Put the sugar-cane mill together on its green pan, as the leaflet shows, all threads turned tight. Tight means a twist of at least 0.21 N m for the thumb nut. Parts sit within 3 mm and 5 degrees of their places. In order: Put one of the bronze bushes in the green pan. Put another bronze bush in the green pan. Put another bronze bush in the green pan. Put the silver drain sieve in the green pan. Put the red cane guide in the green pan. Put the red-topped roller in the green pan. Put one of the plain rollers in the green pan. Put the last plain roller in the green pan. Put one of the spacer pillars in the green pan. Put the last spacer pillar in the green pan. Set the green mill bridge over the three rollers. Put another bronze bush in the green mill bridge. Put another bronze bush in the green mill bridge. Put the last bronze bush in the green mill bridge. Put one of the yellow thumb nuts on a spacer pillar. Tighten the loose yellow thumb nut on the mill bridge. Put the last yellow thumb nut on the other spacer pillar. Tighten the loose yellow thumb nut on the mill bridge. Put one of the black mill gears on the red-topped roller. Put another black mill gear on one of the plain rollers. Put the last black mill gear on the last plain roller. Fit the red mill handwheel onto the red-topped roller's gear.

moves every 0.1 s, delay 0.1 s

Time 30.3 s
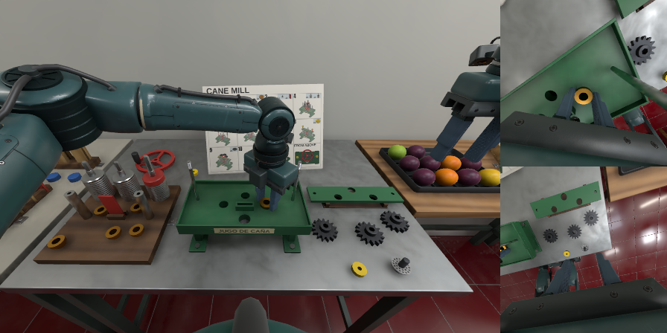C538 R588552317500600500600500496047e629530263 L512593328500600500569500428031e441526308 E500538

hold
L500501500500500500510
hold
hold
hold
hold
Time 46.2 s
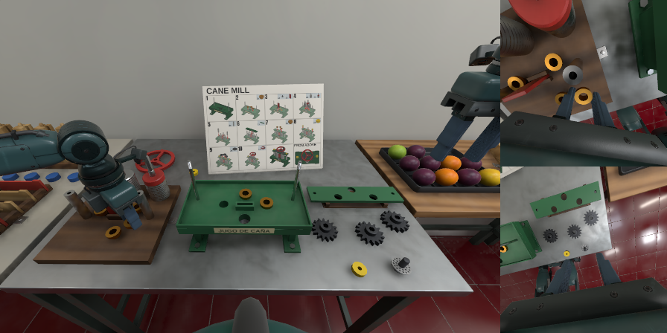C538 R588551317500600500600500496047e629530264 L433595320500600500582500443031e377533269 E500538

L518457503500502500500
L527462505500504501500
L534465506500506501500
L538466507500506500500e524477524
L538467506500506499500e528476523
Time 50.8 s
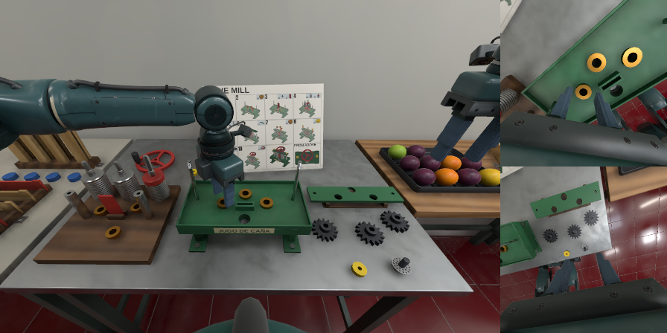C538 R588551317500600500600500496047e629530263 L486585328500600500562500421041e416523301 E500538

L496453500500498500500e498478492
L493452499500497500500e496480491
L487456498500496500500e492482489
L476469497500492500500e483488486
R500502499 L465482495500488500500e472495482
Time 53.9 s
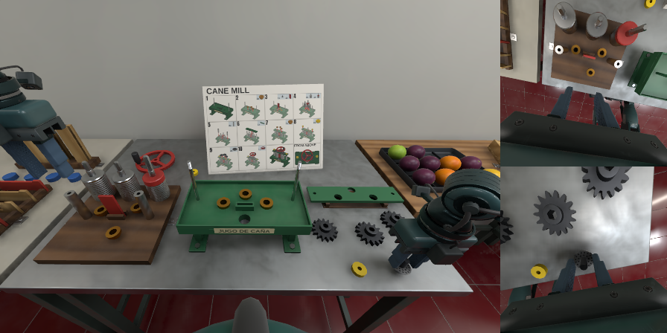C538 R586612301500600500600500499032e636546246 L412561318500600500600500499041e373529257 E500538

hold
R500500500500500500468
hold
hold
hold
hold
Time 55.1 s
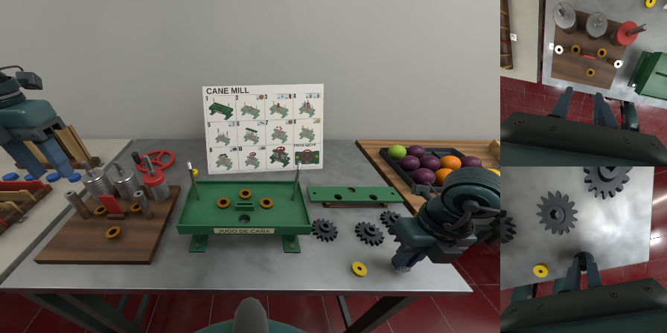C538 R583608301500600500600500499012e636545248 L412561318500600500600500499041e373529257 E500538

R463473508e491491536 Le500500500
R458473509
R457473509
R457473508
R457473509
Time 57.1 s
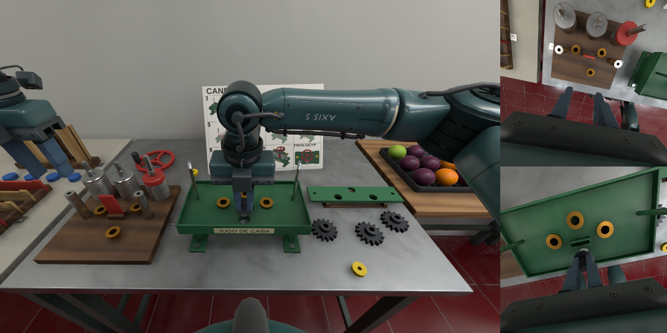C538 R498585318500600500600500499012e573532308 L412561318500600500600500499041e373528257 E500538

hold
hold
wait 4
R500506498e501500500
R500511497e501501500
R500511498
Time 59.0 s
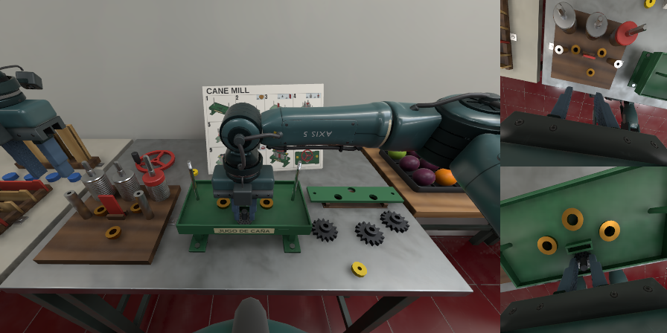C538 R498592317500600500600500499021e573534308 L412561318500600500600500499041e373528257 E500538

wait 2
R500488500
R500477500
R504474500
R512477499
R528481499
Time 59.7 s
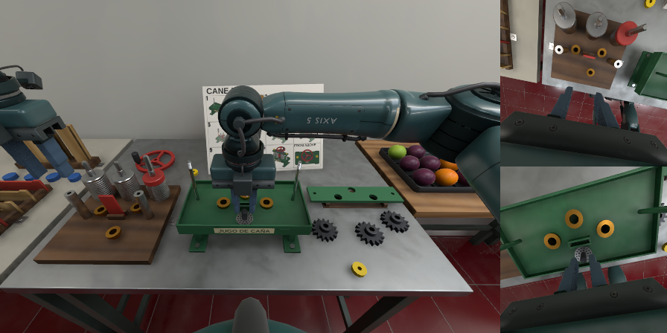C538 R499585317500600500600500499021e574531308 L412561318500600500600500499041e373528257 E500538

R544486499
R551488500
R552488499
R551488499e545499476
R551489499e542498473
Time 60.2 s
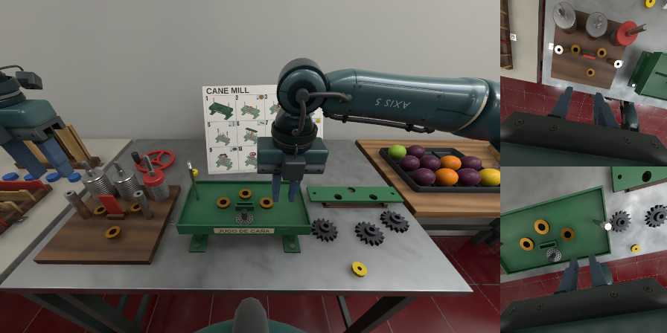C538 R521576317500600500600500499021e595529300 L412561318500600500600500499041e373528257 E500538

R552489499
R552488499
R551488499
R551488499 L500503502500499500504
R551488499 L501519511500498500500
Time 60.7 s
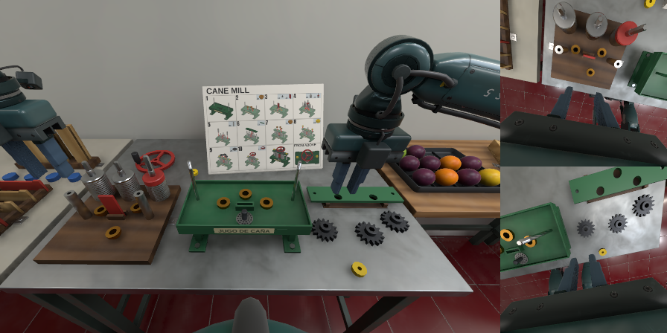C538 R552569317500600500600500499021e619531280 L412561318500600500600500499041e373529257 E500538

R551488500e524504467 L502537521499496501505
R551489500e521503467 L503545526499495501500
R549489499 L503544525500496500500
R539491499 L502535520501497500500
R528494500 L501525515501497500500
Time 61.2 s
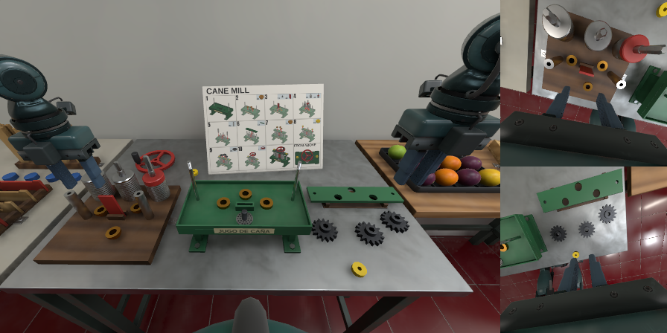C538 R579563316500600500600500499021e629533264 L413581329500600499600500506050e375531265 E500538

R517497500 L501514509
R509498500 L500508504
L500503502
L500501501
R500500500
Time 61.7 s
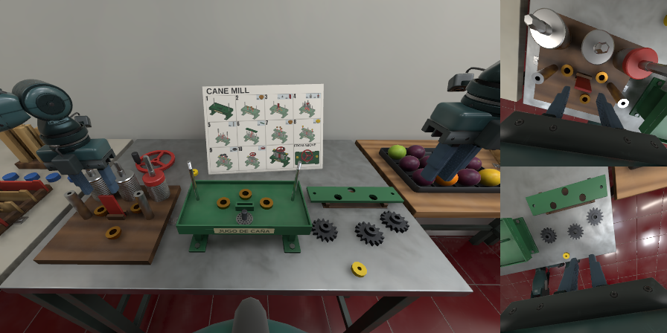C538 R586562316500600500600500499021e631534262 L413586333500600500600500508050e376532267 E500538

hold
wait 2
L499507500500504500500
L499515500500508500500
L499520499500507500500e499503499
L499520500e500503501
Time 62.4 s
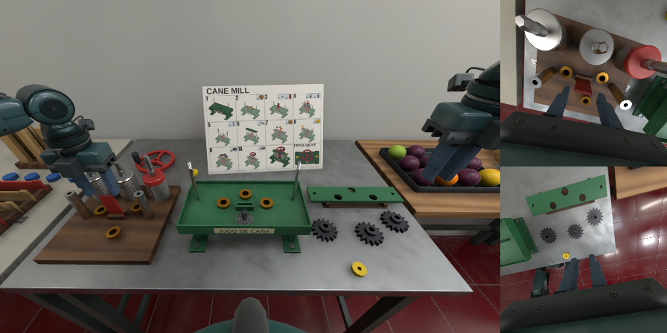C538 R586562316500600500600500499021e631534262 L413589333500600500600500502050e376533267 E500538

L500516500e500503501
L500512500
L500507500
L500504500
hold
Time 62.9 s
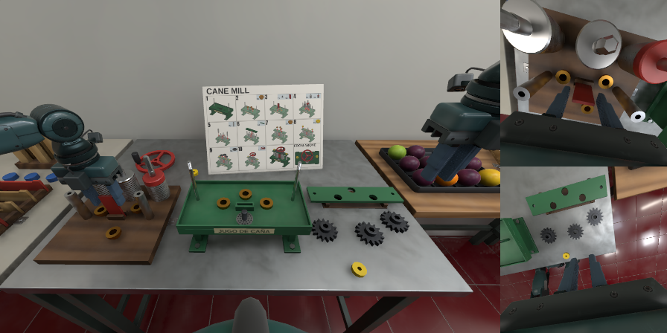C538 R586562316500600500600500499021e631534262 L413597332500600500600500499050e376535267 E500538

hold
L500500500500500500460
L500500500500500500460
L500500500500500500460
L500500500500500500464
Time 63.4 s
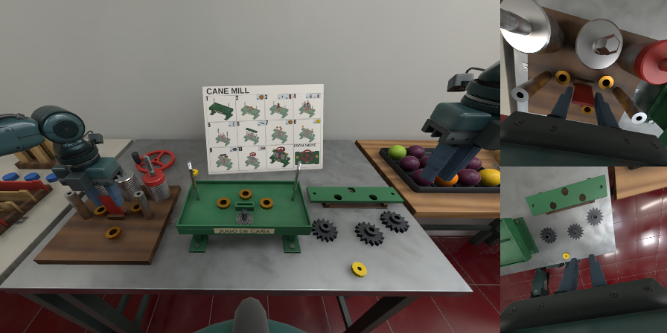C538 R586562316500600500600500499021e631534262 L413598332500600500600500500036e376535267 E500538

hold
hold
L500492500
L500482500
L502474500
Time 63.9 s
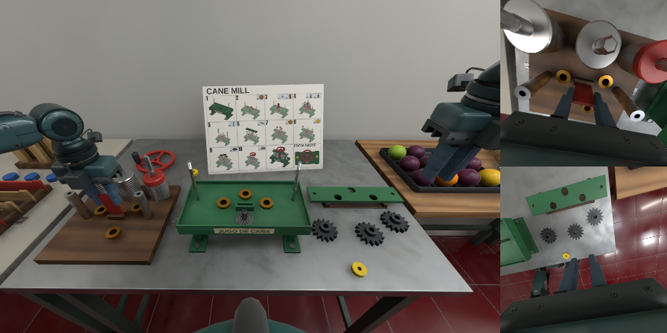C538 R586562316500600500600500499021e631534262 L413594332500600500600500500035e376534267 E500538

L506469500
L514461499
L522454499e508482508
R500500500 L530455498e512478512
L536460497e515478515
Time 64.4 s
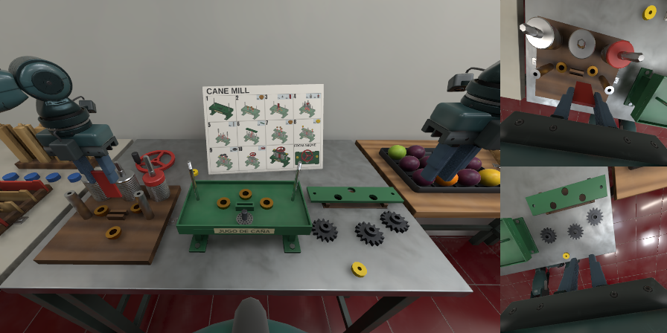C538 R586562316500600500600500499021e631534262 L422573332500600500600500500035e379526270 E500538

L541466497e518478517
L544469497
L546469497
L547470496
L548472496
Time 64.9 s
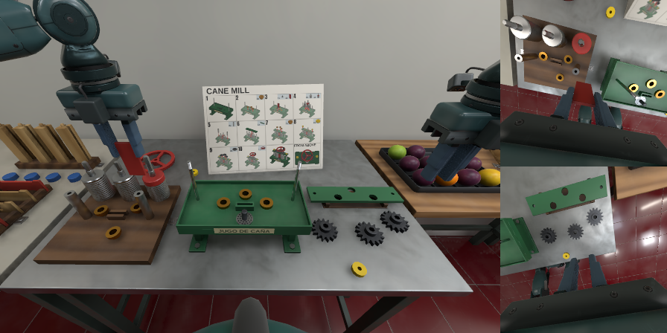C538 R586562316500600500600500499021e631534262 L444557330499600500600501500035e388517278 E500538

L548476497e531479517
L550483497e533480516
L552491496e534485517
L551502496e533491517
L548513497e531497517
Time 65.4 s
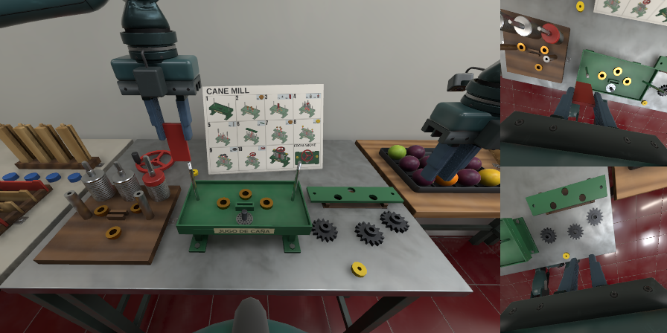C538 R586562316500600500600500499021e631534262 L474548328499600500600501500035e410506290 E500538

L542526497e527503516
L538535497e524508516
L535541497e524512516
L533541498e524513515
L526533498e520511512
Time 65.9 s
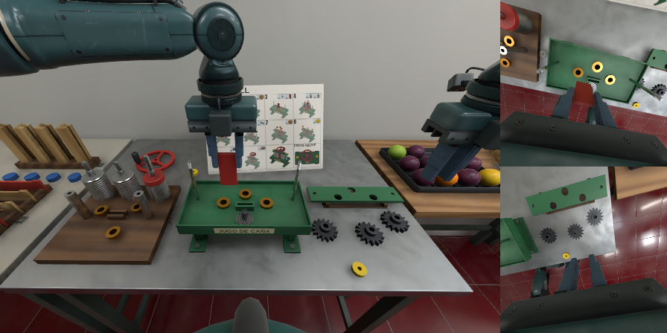C538 R586561316500600500600500499021e631534262 L494567326499600500600501500035e424510299 E500538

L517523499
L509514499
L503508500
L500504500
hold
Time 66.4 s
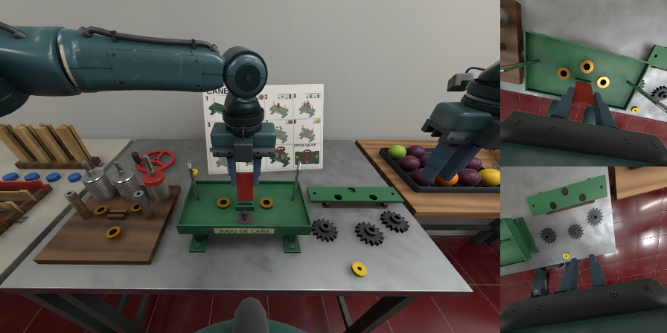C538 R586562316500600500600500499021e631534262 L499574326500600500600500500035e428513302 E500538

hold
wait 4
L499502498499500500500
L499504496
L499505497499500500500
L500505499
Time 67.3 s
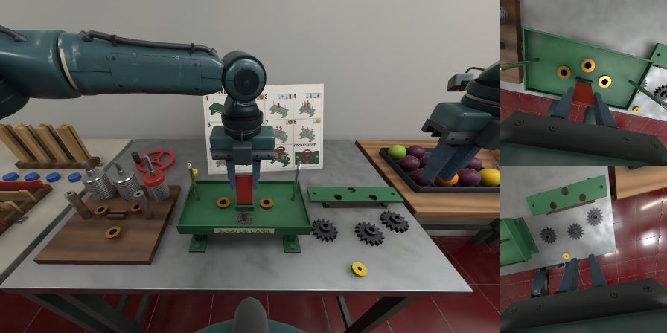C538 R586562316500600500600500499021e631534262 L499576325500600499600500500035e428514302 E500538

L500505500
L500505500
L500503500
hold
hold
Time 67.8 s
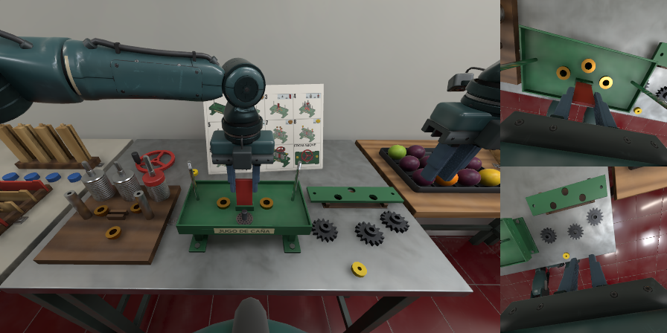C538 R586562316500600500600500499021e631534262 L499578325500600499600500500035e428515302 E500538

L500503500
L500505500
L500507500
L500506500
hold
L500501500
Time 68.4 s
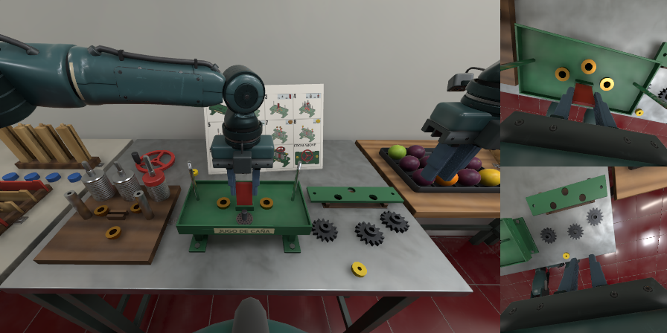C538 R586562316500600500600500499021e631534262 L499580325500600499600500500035e428516303 E500538

hold
hold
L500501500500500500510
hold
hold
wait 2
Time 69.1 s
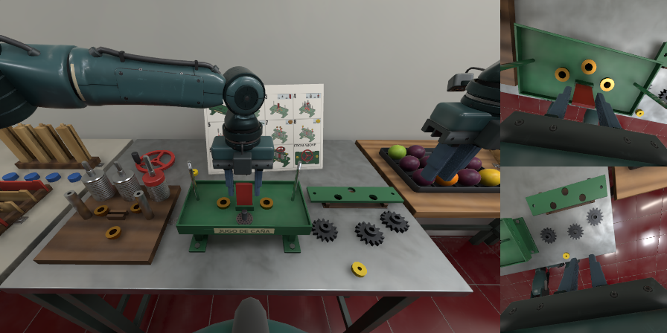C538 R586562316500600500600500499021e631534262 L499581325500600499600500500045e428516303 E500538

hold
hold
L500492500
L500484500
L500480500
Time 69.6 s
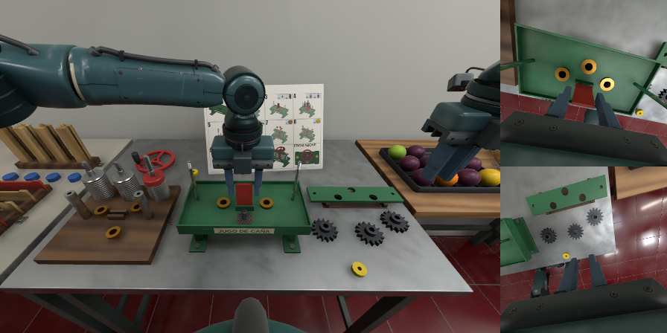C538 R586562316500600500600500499021e631534262 L499578325500600499600500500045e428515302 E500538

L499480501e501489495
L497478502
L492477504500500500497
L477478509
L463481515
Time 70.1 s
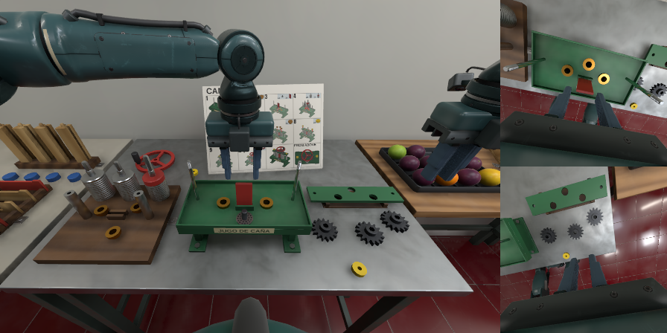C538 R586561316500600500600500499021e630534262 L496566326500600499600500500042e424510299 E500538

L457485518
L456488519500500500497e473500489
L455493519e473503489
L454498519501500500500e474506490
L454504520e476508490
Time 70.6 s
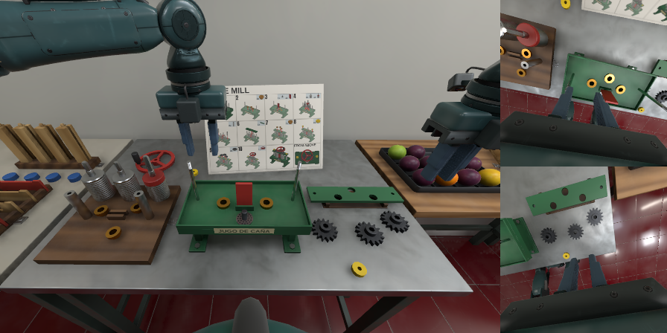C538 R586562316500600500600500499021e631534262 L473560336500600499600500500039e409512293 E500538

L455506520500500500496
L456510519
L456513518
L456516518501500501500
L458515518e487510494
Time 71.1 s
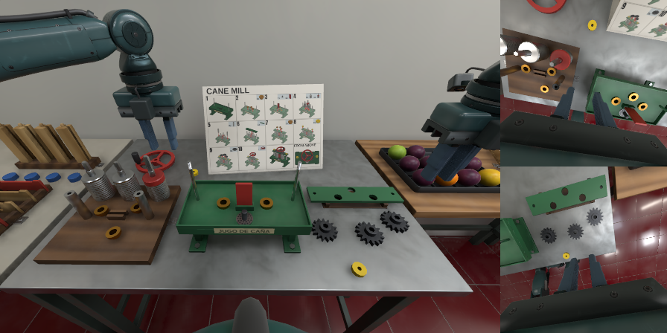C538 R586562316500600500600500499021e631534262 L448565346501600499600499500035e398519289 E500538

L467512514e491506495
L477508510500500500497e495504497
L486505506
L492503503
hold
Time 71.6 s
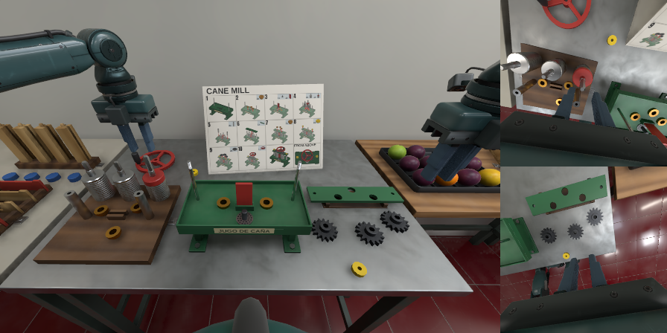C538 R586562316500600500600500499021e631534262 L434570352500600500600500499032e396521288 E500538

hold
hold
hold
hold
hold
L500502501
